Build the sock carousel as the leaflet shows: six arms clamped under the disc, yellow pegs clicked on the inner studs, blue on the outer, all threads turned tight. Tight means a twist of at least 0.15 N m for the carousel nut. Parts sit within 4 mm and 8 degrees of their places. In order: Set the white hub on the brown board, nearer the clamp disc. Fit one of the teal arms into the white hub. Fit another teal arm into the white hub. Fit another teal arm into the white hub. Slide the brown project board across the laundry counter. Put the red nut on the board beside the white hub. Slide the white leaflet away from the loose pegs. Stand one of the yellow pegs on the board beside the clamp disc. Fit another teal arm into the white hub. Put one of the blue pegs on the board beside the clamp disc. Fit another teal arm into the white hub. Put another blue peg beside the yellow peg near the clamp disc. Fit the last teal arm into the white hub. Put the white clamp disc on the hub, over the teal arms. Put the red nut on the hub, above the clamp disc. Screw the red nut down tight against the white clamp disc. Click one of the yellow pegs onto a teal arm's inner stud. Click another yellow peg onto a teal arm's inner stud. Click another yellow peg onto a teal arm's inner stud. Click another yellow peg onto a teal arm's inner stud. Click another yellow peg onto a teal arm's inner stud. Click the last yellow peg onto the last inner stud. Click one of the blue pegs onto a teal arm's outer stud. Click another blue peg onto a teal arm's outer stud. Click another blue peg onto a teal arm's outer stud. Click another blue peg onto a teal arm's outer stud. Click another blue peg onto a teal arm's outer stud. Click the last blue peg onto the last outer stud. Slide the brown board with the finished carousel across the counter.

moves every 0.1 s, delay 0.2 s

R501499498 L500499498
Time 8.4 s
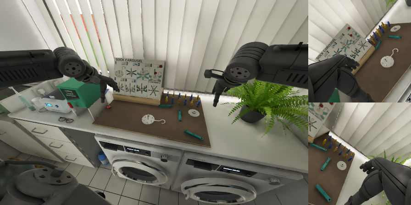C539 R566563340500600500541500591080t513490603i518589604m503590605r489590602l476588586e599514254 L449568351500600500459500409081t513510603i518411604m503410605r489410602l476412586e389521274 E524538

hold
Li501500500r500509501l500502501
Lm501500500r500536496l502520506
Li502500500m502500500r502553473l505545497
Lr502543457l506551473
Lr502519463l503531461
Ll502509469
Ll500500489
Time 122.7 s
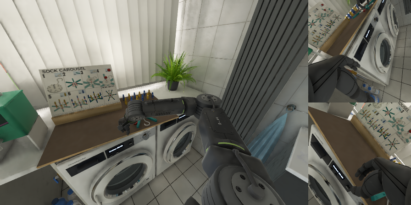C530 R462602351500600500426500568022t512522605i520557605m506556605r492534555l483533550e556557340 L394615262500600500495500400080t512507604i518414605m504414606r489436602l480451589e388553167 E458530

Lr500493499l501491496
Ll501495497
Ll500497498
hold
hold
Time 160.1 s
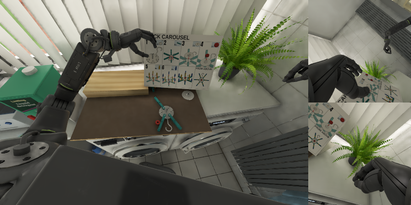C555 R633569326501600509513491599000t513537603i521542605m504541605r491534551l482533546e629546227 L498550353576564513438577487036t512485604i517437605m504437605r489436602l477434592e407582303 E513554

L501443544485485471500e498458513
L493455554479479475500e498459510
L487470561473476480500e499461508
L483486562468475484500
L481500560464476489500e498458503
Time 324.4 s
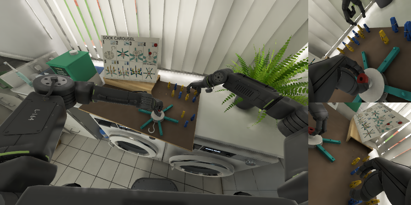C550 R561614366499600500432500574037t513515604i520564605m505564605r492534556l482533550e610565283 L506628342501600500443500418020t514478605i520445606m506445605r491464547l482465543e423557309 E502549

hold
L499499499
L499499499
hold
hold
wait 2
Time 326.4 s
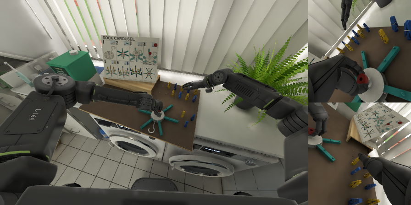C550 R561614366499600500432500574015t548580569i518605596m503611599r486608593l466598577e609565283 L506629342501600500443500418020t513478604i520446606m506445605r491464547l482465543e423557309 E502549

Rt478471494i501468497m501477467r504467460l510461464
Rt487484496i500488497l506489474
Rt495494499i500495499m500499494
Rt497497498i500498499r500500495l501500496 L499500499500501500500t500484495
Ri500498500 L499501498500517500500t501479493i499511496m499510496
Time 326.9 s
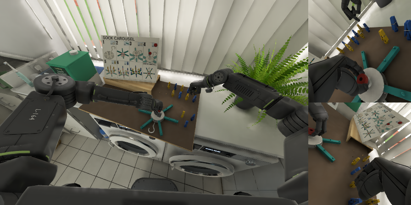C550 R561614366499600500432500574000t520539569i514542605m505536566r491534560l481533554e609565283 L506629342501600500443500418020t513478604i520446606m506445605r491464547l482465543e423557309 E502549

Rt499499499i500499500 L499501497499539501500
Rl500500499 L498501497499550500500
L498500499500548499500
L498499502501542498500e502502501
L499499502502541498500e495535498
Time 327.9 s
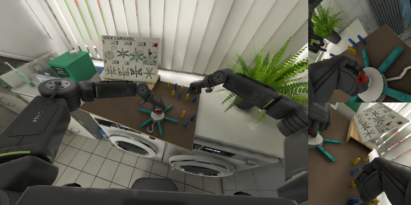C550 R561614366499600500432500574000t518537568i514540605m505537563r491534556l481533550e610565283 L506629343498600500400498509019t513477604i521447605m505445605r491464547l482465543e424561309 E502549

hold
hold
hold
hold
hold
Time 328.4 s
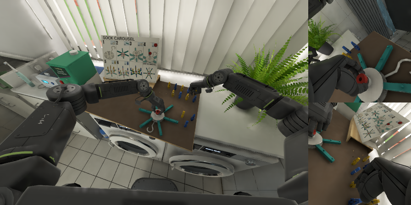C550 R561614366499600500432500574000t518537568i514540605m505537563r491534556l481533550e610565283 L506629342500600499403500526019t513477604i521447605m505445605r491464547l482465543e426566309 E502549

R486501485503498500500
R472503470506496500500
R458506456509494500500
R450507447510493500500
R446508443510492500500
R444508441511492501500
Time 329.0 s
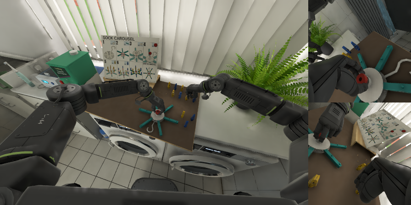C550 R552615357500600507429495571000t518537568i514540605m505537562r491534556l481533550e612566279 L506629342500600499403500526019t513477604i521447605m505445605r491464547l482465543e426566309 E502549

R443509440511491501500
R442509440511492502500
R442508440511492502500
R443508441511492502500
R443509447510493502500e477536507
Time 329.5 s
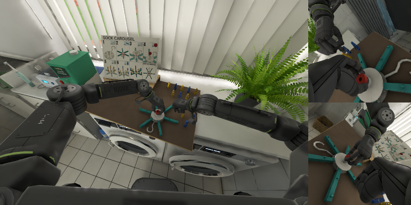C550 R529619334498598522422485561000t518537568i514540605m505537562r491534556l481533550e614572275 L506629342500600499403500526019t513477604i521447605m505445605r491464547l482465543e426566309 E502549

R442512456509494503500e469539511
R443518472507496502500
R447524487505497502500
R458528497
R470529501 Li497511497
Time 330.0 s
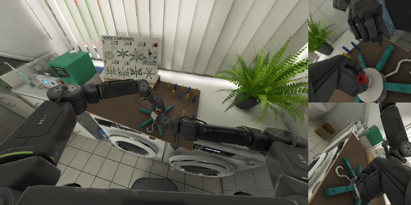C550 R506625317493594534418476551000t518537568i514540605m505537562r491534556l481533550e604587278 L506629342500600499403500526019t513477604i521447605m505445605r491464547l482465543e426566309 E502549

R483525501
R493520500
R498517500
R500515500
R500510499
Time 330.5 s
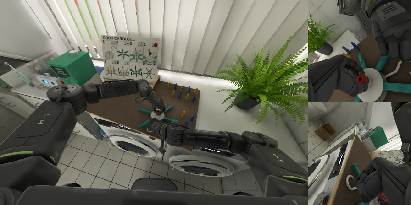C550 R496635317492593535417474550000t518537568i514540605m505537562r491534556l481533550e594597279 L506629342500600499403500526019t513477604i521447606m505445605r491464547l482465543e427566309 E502549

R500505499
hold
hold
hold
L499500500501514500500
L499501500501527500500
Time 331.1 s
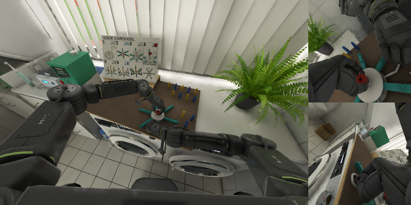C550 R496639318492593535417474550000t518537568i514540605m505537562r491534556l481533550e593599278 L506629342500600499403500526019t513477604i521446606m505445605r491464547l482465543e426566309 E502549

L500501500500538500500
L500501499500540500500i498512496e540502507
L500500499500530500500
L500500499500517500500
hold
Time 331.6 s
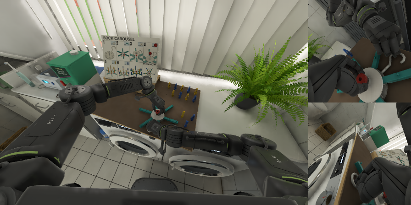C550 R496639318492593535417474550000t518537568i514540605m505537562r491534556l481533550e593599278 L506629342500600499418500557019t513477604i521446606m504445605r491464547l482465543e435568311 E502549

hold
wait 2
Lt500490497i498506498m500505498
Lt499500500i500501500m500501500
Lt500501500i500499500m500499500
Lt500501500i500498500m500498500
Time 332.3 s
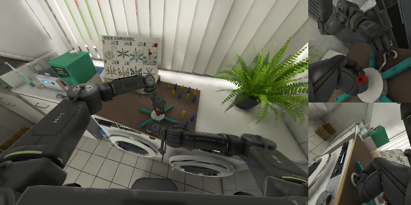C550 R496639318492593535417474550000t518537568i514540605m505537562r491534556l481533550e593599278 L506629342500600499427500569020t513478604i520446606m504445605r491464547l482465543e439568312 E502549

Lt500501500i500498500m500498500
Lt500502500i500497500m500497500
Lt500506500i500492499m500494500r500500502l500501503
Lt500505500m501495500r500501503
Lt500502500i499496500r500502504l501502505
Lr500501505l500500503
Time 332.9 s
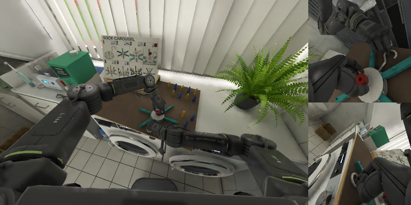C550 R496639317492593535417474550000t518537568i514540605m505537562r491534556l481533550e593599278 L506630342500600499427500569031t513483604i521439605m504439605r491465548l482466544e439568311 E502549

L500499499500488500500r500500503l500500502
L501498500501467500500r500499503l500500501e471494497
L501497499501448500500r500500502l500500501
L500497499501437500500t499500500l500500501
L499497498501436499500e463468494
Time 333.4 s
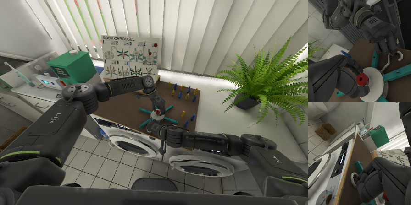C550 R496639317492593535417474550000t518537568i514540605m505537562r491534556l481533550e593599278 L506629342499600500415499553034t513484604i520437606m505437605r492465554l482467548e436567311 E502549

L500497498501442498500
L501498497500448497500l501500501e492463500
Re500500500 L501499495499452497500e493484499
L501499495499450498500e493508497
L501498497500446498500l500501501
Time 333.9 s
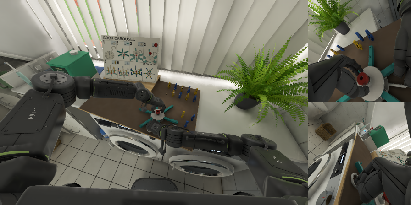C550 R496638318492593535417474550000t518537568i514540605m505537562r491534556l481533550e593599278 L506629343497600500404498472034t512484604i520437606m505437605r492466555l482466549e423555310 E502549

L501497500502440498500
L501497502503435499500e518526503
L501497502503431499500e533516508
L502497501502433500500t500498500i500504500m500502500e545501512
L501498500502451500500t500495500i500506500m500505500e538494510
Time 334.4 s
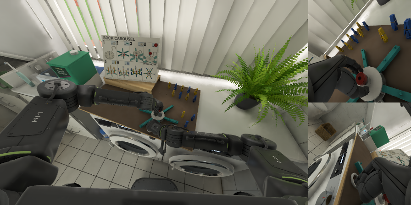C550 R497639318492593535417474550000t518537568i514540605m505537562r491534556l481533550e594599278 L506629342499600498452498412034t512484604i520437606m505437605r492466555l482467550e423561309 E502549

Li500506500
Lt500496500i500506500m500505500
Lt500496500i500506500m500505500
Lt500496500i500506499m500505500
Lt500497499i500503499m500502499
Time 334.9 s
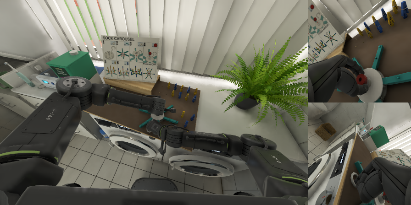C550 R496639318492593535417474550000t518537568i514540605m505537562r491534556l481533550e593599278 L507629342501600500503500400023t512479604i520445606m505443605r492466555l482467550e434561312 E502549

Lt501489497i499506498m500504498r500500499l500500498
Lt502481494i498509497m499508496r500500497l501500498
Lt502480493i498510496m499509496l501500498
L499499499500503500500t502480493i498512496m499510496r500500498l501499498
L500499499500521500500r500500498l501500498e488488499
L500500499500543500500r500500498l500500498
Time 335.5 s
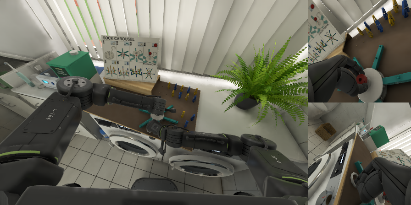C550 R496639318492593535417474550000t518537568i514540605m505537562r491534556l481533550e593599278 L506629342500600500503500400019t513477604i520447605m505444605r492466553l482467548e435561312 E502549

L500500499500559500500t501480494i498511497r500500498l500500498e468478494
L499500498500565500500
Re500499501 L499500499500559499500r500500498l500500498e485471496
L499500499500551499500
L499500499500544499500
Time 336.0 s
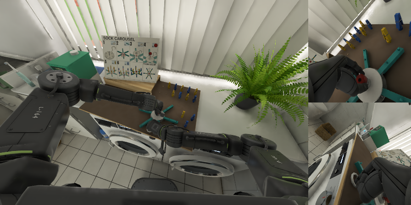C550 R497639318492593535417474550000t518537568i514540605m505537562r491534556l481533550e594599278 L507629342499600499442498418018t513477604i520447606m504445605r492466550l482467545e427555311 E502549

L500500500500539499500t501480493i499511496m501509497r500499499l500499499e512478502
L500499502501536499500
Re499500501 L501499502501534498500e488533498
L501499501501535498500
L500500500500539498500i498510497r500499499l500499499
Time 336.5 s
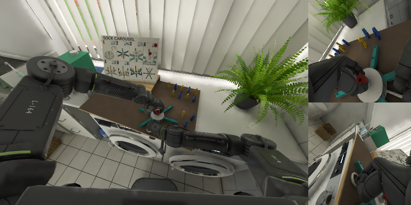C550 R496639318492593535417474550000t518537568i514540605m505537562r491534556l481533550e593599278 L506629342498600499406498465018t513478604i521448605m506445605r492465548l482466544e428544311 E502549

L499500499499549499500
L500500498499560499500
L501500497499567499500e546528507
L502500497499561498500
L502499497499542498500e540506506
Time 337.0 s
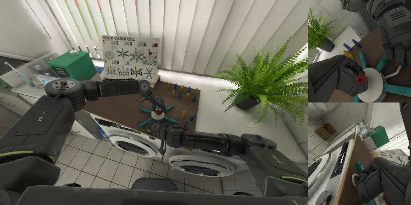C550 R496638318492593535417474550000t518537568i514541605m505537562r491534556l481533550e594599278 L507629343498600501404498529018t513477604i521448606m506445605r492464547l482465543e427562310 E502549

hold
hold
hold
hold
hold
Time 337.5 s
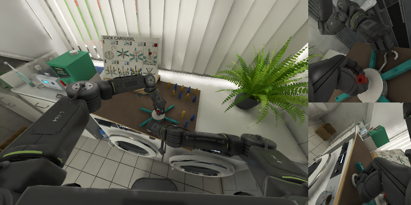C550 R496638317492593535417474550000t518537568i514541605m505537562r491534556l481533550e593599278 L507629342500600500427500569018t513477604i521448606m506445605r492464547l482465543e440565312 E502549

Lt501482495i498508497m499507498
Lt500493498i499504499m500503499
Lt500501500i500499500m501500500
Lt500501500m500499500
Lt500501500i500498500m500498500
Lt500501500i500498500m500498500
Lt500504500i500495500m500496500
Lt500506500i500491500m500495500r500502502l500501501
Lt500504500r500501505l500502505
Lt500501500i499496500l500501503
